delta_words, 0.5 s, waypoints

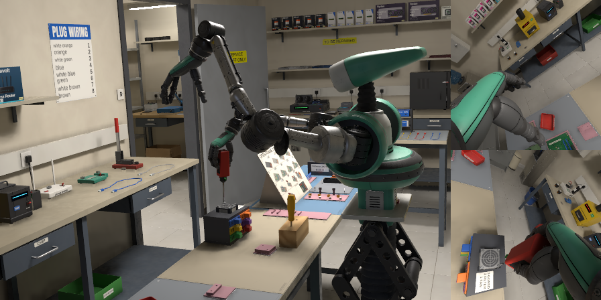R -35 459 2225, 0 100 0, -86 0 -51, 35, tips 17 22 124, 19 72 125, 4 72 125, -13 62 121, -28 67 109. L -125 138 1665, 0 100 0, 92 0 -40, 96, tips 15 12 123, 21 -106 124, 4 -106 125, -13 -107 122, -28 -104 102. Base. Camera 763, -1 18 98, 100 6 0

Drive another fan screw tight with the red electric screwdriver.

R right 2 down 7 away 1 tipright 1 close 15t503554471i502464484m501478491r502504501l500500500 L away 1 tipaway 0 B500500500
